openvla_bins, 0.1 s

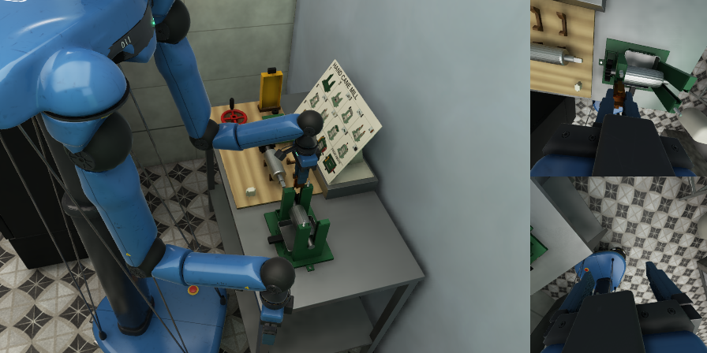R 13 360 1075, -6 68 73, -12 73 -68, 94. L 113 1 1373, -6 68 73, 27 72 -64, 19. Base. Camera 1253, 6 -68 -73

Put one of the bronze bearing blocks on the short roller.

128 128 128 128 128 128 255 128 129 129 128 128 128 0 128 128 128
